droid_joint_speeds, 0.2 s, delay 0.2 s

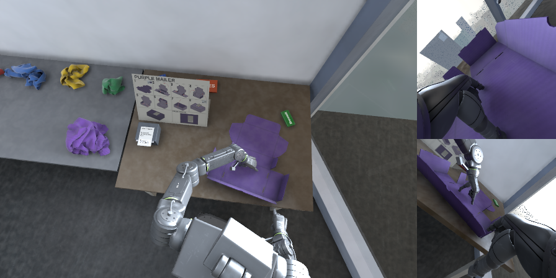R joints -42 42 -19 135 -17 -42 46, 277 -194 99, 18 3 -98, 97 19 18, 51, tips 12 -4 105, 12 83 106, 5 37 63, -8 34 56, -18 33 50. L joints 44 12 -71 54 82 -47 -62, 501 -2 10, 1 2 -100, -9 100 2, 62, tips 13 11 102, 12 -91 103, 5 -37 62, -8 -34 56, -18 -33 50. Torso joints 841. Base. Camera 106 72 1374, 32 14 -94, 37 -93 -1

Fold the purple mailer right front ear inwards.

[0.14, -0.11, -0.08, -0.32, -0.04, 0.20, 0.00, 0.36, 0.000, 0.000, 0.000, 0.000, 0.000, 0.000, 0.000, 0.000, 0.000, 0.000, 0.000, 0.000, 0.000, 0.000, 0.000, 0.00, 0.00, 0.00, 0.00, 0.00, 0.00, 0.00, 0.42, 0.000, 0.000, 0.000, 0.000, 0.000, 0.000, 0.000, 0.000, 0.000, 0.000, 0.000, 0.000, 0.000, 0.000, 0.000, 0.000, 0.000, 0.000, 0.00]
